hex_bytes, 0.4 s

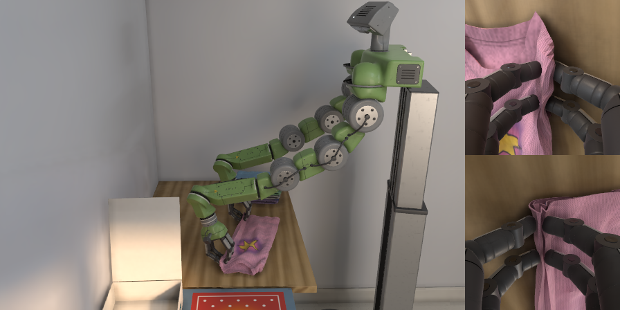R 41 887 1704, 33 94 -8, 91 -34 -22, 2, tips 18 -11 145, 18 7 144, -18 8 145, -18 -10 145. L -37 886 1376, 33 94 -8, -91 34 22, 2, tips 19 11 145, 18 -7 144, -18 -9 145, -18 9 144. Base. Camera 910, 0 33 94, 100 1 0

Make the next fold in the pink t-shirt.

7FF7E87E9800800800D0580079F81B80089282780089A8208007798257FF8127EA7F57F8803CE880087181C80076582C80076D82080088A820800800800
